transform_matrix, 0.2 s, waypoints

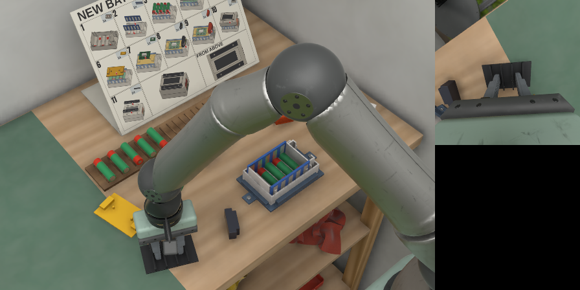R 457 252 17, 0 0 -100, 39 92 0, 34. Base. Camera -104 582 1065, 51 -41 -75, -63 -78 0
matrix: -0.920 0.392 0.000 0.457 0.392 0.920 0.000 0.252 0.000 0.000 -1.000 0.017; gripper: 0.034
base: 0.000 0.000 0.000

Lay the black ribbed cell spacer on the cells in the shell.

matrix: -0.922 0.388 -0.002 0.457 0.388 0.922 0.001 0.251 0.002 0.000 -1.000 0.032; gripper: 0.020
base: 0.000 -0.001 0.000
